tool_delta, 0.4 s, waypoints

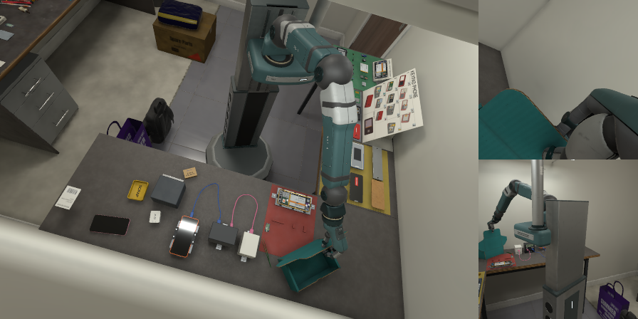R 430 837 74, -8 97 -22, 38 -17 -91, 0, tips 15 39 124, 22 51 126, 4 53 125. Base. Camera 1102, 12 89 43, 99 -14 0

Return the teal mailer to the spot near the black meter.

R494502452500500500501t502518493i498487495m501493497 B500500500
